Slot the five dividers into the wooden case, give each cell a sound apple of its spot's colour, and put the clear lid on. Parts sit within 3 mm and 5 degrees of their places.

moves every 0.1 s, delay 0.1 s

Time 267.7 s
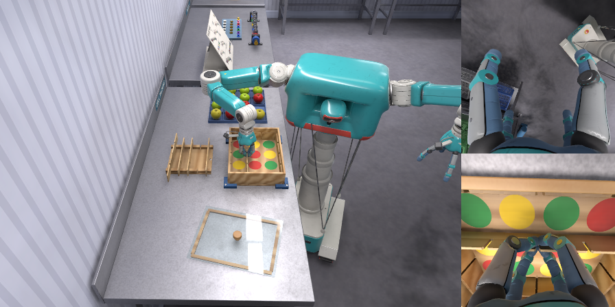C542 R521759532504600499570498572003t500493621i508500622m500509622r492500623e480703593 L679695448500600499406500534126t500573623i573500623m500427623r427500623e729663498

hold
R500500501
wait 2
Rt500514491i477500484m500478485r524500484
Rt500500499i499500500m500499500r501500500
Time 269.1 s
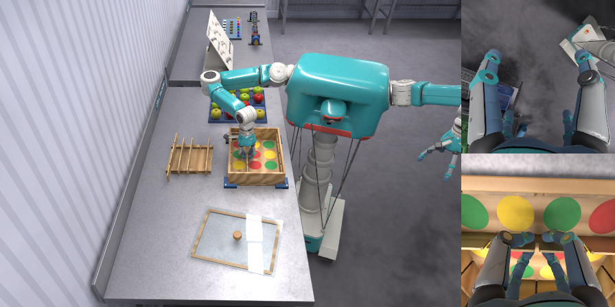C542 R521760532503600499570498572023t500482622i518500623m500519622r482500622e480704593 L679695448500600499406500534126t500573623i573500623m500427623r427500623e729663498

R500491500
R500477500r501500500
R496464501
R489457502
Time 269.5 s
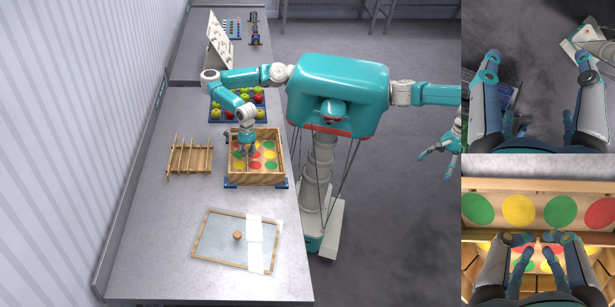C542 R521754531504600499570498572022t500482623i518500623m500518623r482500623e480702593 L679695448500600499406500534126t500573623i573500623m500427623r427500623e729663498

R476463501
R462477501
R452489502500501501500
R449496502
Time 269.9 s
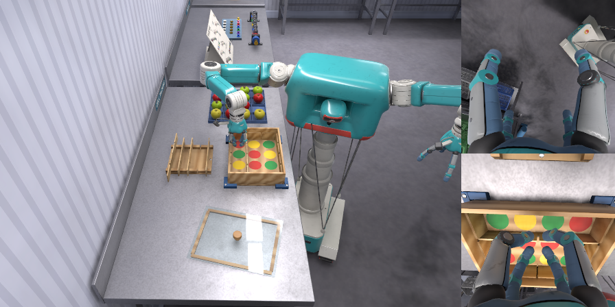C542 R508741532504600499570498572022t500482623i518500623m500518623r482500623e480694598 L679695448500600499406500534126t500573623i573500623m500427623r427500623e729663498

R449499502
R449499502500500501500
R448499502
R448499502500501502500
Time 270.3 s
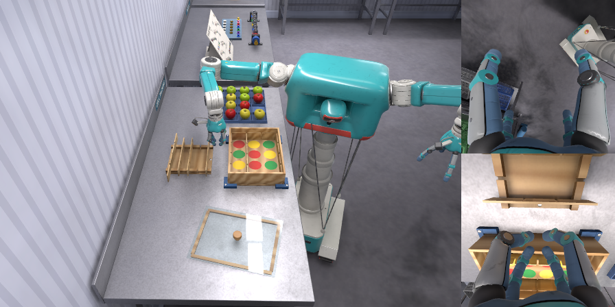C542 R483741532503600499570498571022t500482623i518500623m500518623r482500623e480691605 L679695448500600499406500534126t500573623i573500623m500427623r427500623e729663498

R449499502
R449499502
R449499502500500501500
R449499502
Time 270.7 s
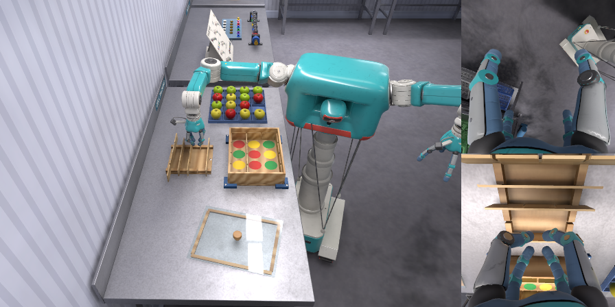C542 R463741533502600499571499570022t500482623i518500623m500518623r482500623e480692603 L679695448500600499406500534126t500573623i573500623m500427623r427500623e729663498

R450501502500500502500
R450504501500501502500
R459512501
R475521501
